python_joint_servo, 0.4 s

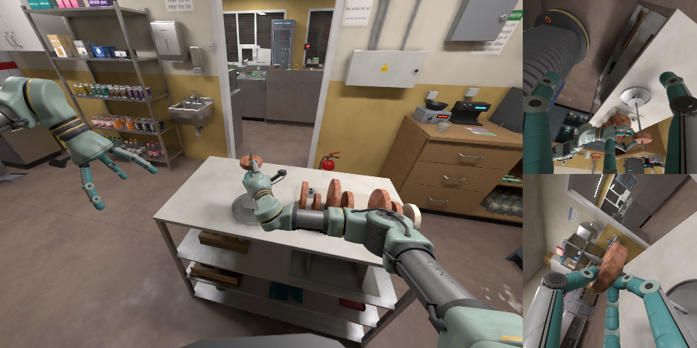R joints 69 19 -89 91 -4 -73 -66, 713 1 254, 98 21 1, 2 -5 -100, 15, tips 0 -24 146, 2 10 143, -8 9 142. L joints 109 53 -98 70 -99 115 22, 545 352 332, -1 -38 -93, 76 60 -25, 142, tips 0 82 147, 71 -41 147, -71 -41 147. Torso joints 436. Base. Camera 116 -2 649, 82 -4 -57, -5 -100 0
right.servo_j([1.196, 0.325, -1.557, 1.593, -0.075, -1.270, -1.152])
right.gripper.move(0.015)
right.move_thumb(0.000, -0.024, 0.146)
right.move_index(0.002, 0.010, 0.143)
right.move_middle(-0.008, 0.009, 0.142)
left.servo_j([1.910, 0.924, -1.716, 1.225, -1.722, 2.010, 0.378])
left.gripper.move(0.142)
left.move_thumb(0.000, 0.082, 0.147)
left.move_index(0.071, -0.041, 0.147)
left.move_middle(-0.071, -0.041, 0.147)
torso.move(0.436)
base.move(0.000, 0.000, 0.000)

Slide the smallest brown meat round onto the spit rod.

right.servo_j([1.073, 0.266, -1.635, 1.375, -0.287, -1.174, -0.993])
right.gripper.move(0.024)
right.move_thumb(0.000, 0.010, 0.126)
right.move_index(-0.024, -0.014, 0.113)
right.move_middle(0.019, -0.011, 0.117)
